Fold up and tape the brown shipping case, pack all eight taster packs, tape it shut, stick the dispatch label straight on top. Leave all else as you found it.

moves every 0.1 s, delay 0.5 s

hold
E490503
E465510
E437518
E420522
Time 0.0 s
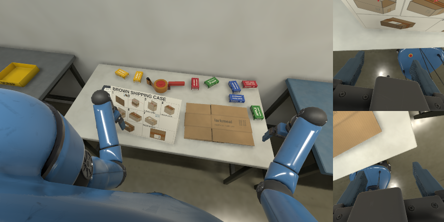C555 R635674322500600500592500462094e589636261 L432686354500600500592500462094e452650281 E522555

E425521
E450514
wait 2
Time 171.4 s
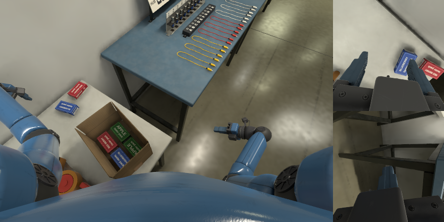C561 R572703330426557534448418524000e564649252 L337653337492599507512494599081e399623285 E500561

L500500499
hold
hold
hold
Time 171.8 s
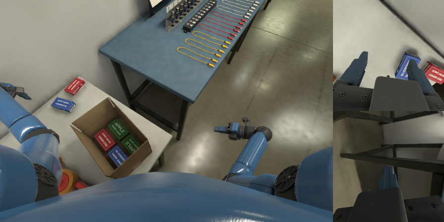C561 R572701330426557534448418524000e564649251 L337651337492599507512494599081e399622285 E500561

L513501513499504500500
L526502526499507500500
L531502530500508500500
L531502529500508500500
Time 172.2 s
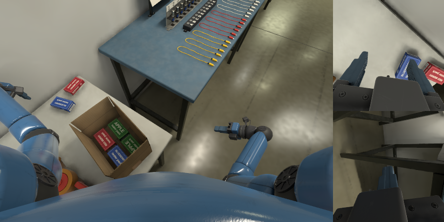C561 R572701330426557534448418524000e564649251 L337651337492599507512494599081e399622285 E500561

L530503529499508499500
L528506527497508497500
L521518518495506496500
L512529508494503495500
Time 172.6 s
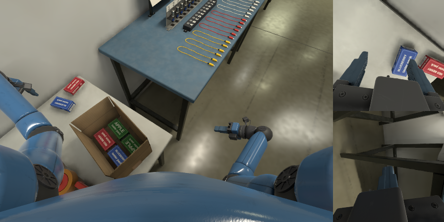C561 R572701330426557534448418524000e564649251 L346652346492599507521495598081e403623289 E500561

L505521502496501496500
hold
hold
hold
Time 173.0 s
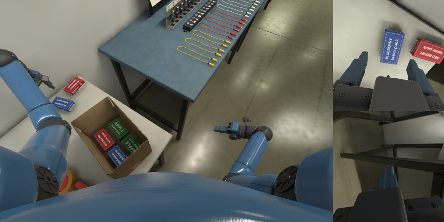C561 R572701330426557534448418524000e564649251 L358656357497600503532498595081e408621295 E500561

L500500500
hold
L494509502
L484523506500498500500
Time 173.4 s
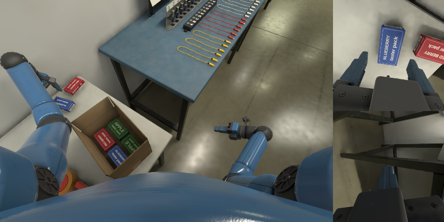C561 R572701330426557534448418524000e564649251 L359662357500600499532501595081e408620296 E500561

L483534506
L489540504501499500500
L495537502501499500500
L499527500
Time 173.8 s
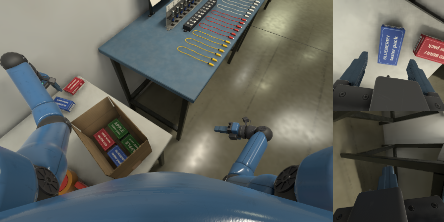C561 R572701330426557534448418524000e564649251 L358663358500600499532501595081e407620297 E500561

L500515500
hold
L500500500
L500500500500500501465
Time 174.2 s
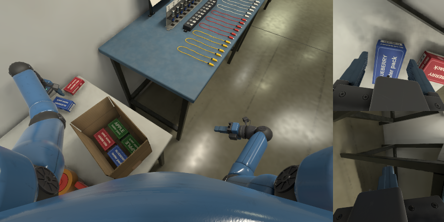C561 R572701330426557534448418524000e564649251 L353680359501600499530501595081e404615298 E500561

hold
R500500500 L500500500500500500500
hold
hold
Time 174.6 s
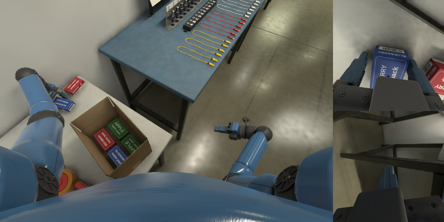C561 R572701330426557534448418524000e564649251 L353684359500600500530500595081e403615299 E500561

hold
hold
hold
hold
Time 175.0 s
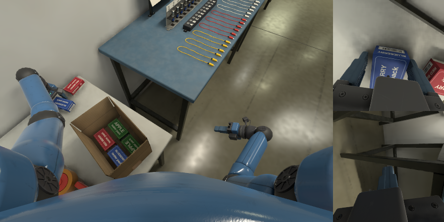C561 R572701330426557534448418524000e564649251 L353684360500600499530501595065e403615299 E500561

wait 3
L500498500
L500493500
L500485500
L500474499
L500468499
L501478499
L501492500
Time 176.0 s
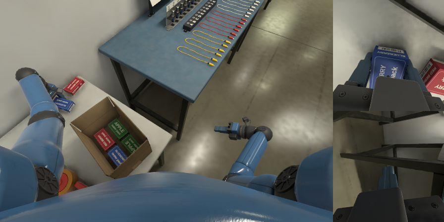C561 R572701330426557534448418524000e564649251 L353683360500600500530500595062e404615298 E500561

hold
hold
hold
R500497500 L500496500
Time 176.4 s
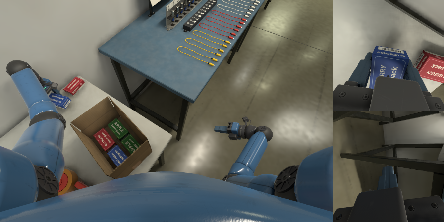C561 R572701330426557534448418524000e564649251 L353672359500600500530500595062e404616298 E500561

R500491500e500492500 L500490500e500491500
R500485499e500484500 L500485500e500483500
R500480499e500480500 L500480499e500480500
R500476500e500480499 L500476499e500480500
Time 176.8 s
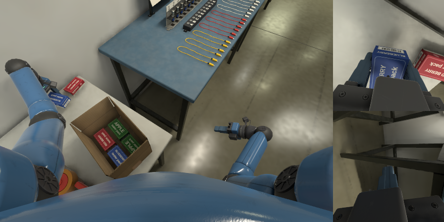C561 R572701330426557534448418524000e564649251 L353672359500600499530501595062e404616298 E500561

R500475500e500480500 L500474499e500479500
R500478500e500480500 L500477500e500479500
R500481500e500480500 L500480500e500480500
R500480500e500480500 L500479500e500480500
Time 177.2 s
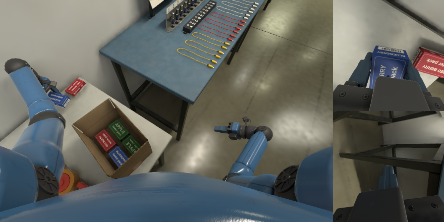C561 R572701329426557534448418524000e564649251 L353671360500600499530501595062e404616298 E500561

R500479499e500480500 L500479500e500480500
R500480499e500480500 L501479499e500480500
R501480500e500480500 L501479499e500480500
R501480500e500480500 L500479500e500480500
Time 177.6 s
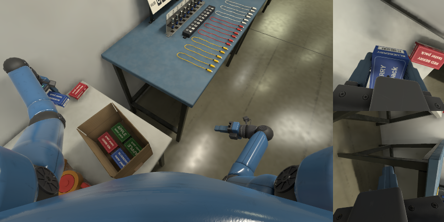C561 R572699330426557534448418524000e564650251 L353670360500600499530501595062e404617298 E500561

R500481500e500480500 L500480500e500480500
R500480500e500480500 L500480500e500480500
R500480500e500480500 L500480500e500480500
R500480500e500480500 L500480500e500480500
